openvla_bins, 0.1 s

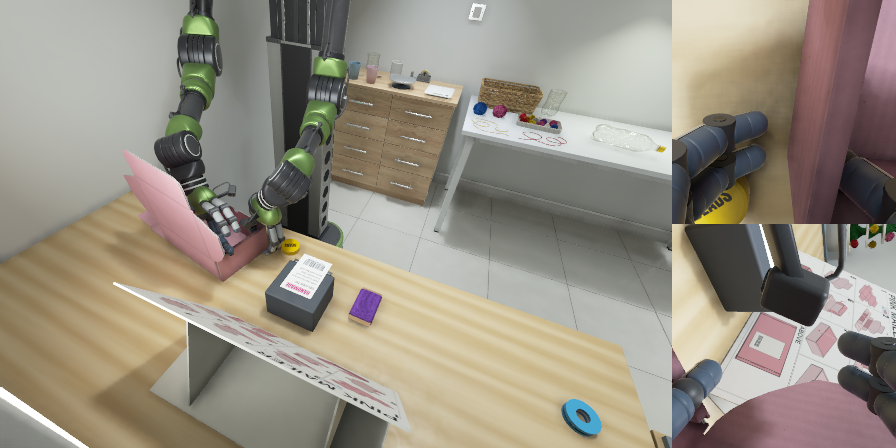R -241 33 690, 62 73 -28, 30 -55 -78, 71, tips 0 -48 146, 12 41 147, -12 41 146. L -195 57 833, -14 80 58, -83 -41 37, 22, tips 0 21 146, 12 -18 147, -12 -18 147. Base. Camera 619, 7 -76 -64

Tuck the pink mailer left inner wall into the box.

129 126 127 128 128 128 197 128 129 128 128 128 128 128 128 128 128 128 128 128 128 128 36 128 128 128 128 128 128 128 128 128 128 128 128
